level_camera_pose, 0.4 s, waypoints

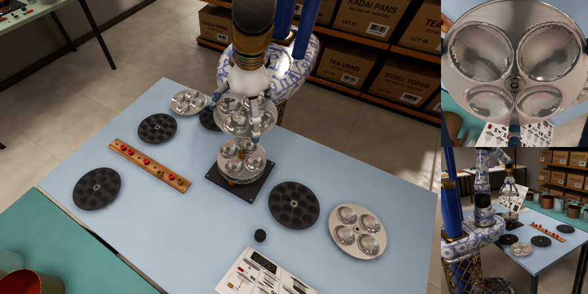R 50 432 410, 0 100 0, 96 0 -30, 142, tips 0 -85 143, 75 43 143, -73 42 143. Base. Camera 1515, -2 82 58, 100 3 0
R512608353500600500596500470142t500500500i500500500m500500500 B500500500

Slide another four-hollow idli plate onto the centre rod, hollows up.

R512611353500600500596500470140t500506502i492495504m508496503
